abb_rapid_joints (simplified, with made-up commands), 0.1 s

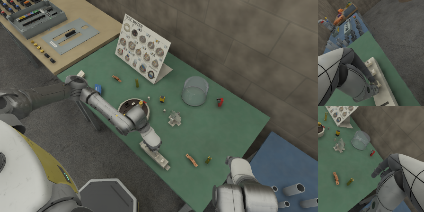R joints 33 106 -41 126 94 -37 7, 525 -439 312, 0 0 -100, 87 50 0, 54, tips 11 2 134, 16 99 135, 7 47 80, -11 43 71. L joints 48 26 -74 109 53 -54 -1, 469 -102 56, 0 0 -100, -2 100 0, 0, tips 17 -38 134, 18 -61 135, 7 -48 72, -11 -44 63. Torso joints 871. Base. Camera 230 -372 1044, 39 36 -84, 68 -73 1
T_ROB_R: MoveAbsJ [32.6,105.7,-41.1,126.2,93.7,-36.8,7.2], v10, fine, tool0;
T_ROB_R: g_MoveTo 54.3;
T_ROB_R: Set_thumb [10.7,2.4,133.6];
T_ROB_R: Set_index [16.4,99.2,135.4];
T_ROB_R: Set_middle [6.9,46.7,80.2];
T_ROB_R: Set_ring [-10.8,43.4,70.9];
T_ROB_L: MoveAbsJ [48.2,25.7,-74.2,108.6,52.9,-53.8,-1.2], v10, fine, tool0;
T_ROB_L: g_MoveTo 0.2;
T_ROB_L: Set_thumb [16.5,-38.1,134.0];
T_ROB_L: Set_index [17.5,-61.2,135.1];
T_ROB_L: Set_middle [7.1,-47.9,71.7];
T_ROB_L: Set_ring [-10.6,-44.2,63.4];
Set_torso [870.6];
Set_base [0.0,0.0,0.0];

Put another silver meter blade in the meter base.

T_ROB_R: g_MoveTo 54.5;
T_ROB_R: Set_thumb [10.7,2.3,133.6];
T_ROB_R: Set_index [16.4,99.3,135.4];
T_ROB_R: Set_middle [6.9,47.1,80.0];
T_ROB_R: Set_ring [-10.8,43.5,70.3];
T_ROB_L: MoveAbsJ [49.6,26.4,-73.3,110.9,53.9,-55.4,0.2], v150, fine, tool0;
T_ROB_L: g_MoveTo 0.0;
T_ROB_L: Set_thumb [17.4,-50.6,130.1];
T_ROB_L: Set_index [19.1,-50.6,131.2];
T_ROB_L: Set_middle [7.1,-47.9,68.8];
T_ROB_L: Set_ring [-10.6,-44.7,61.4];
Set_base [0.1,-0.1,0.0];
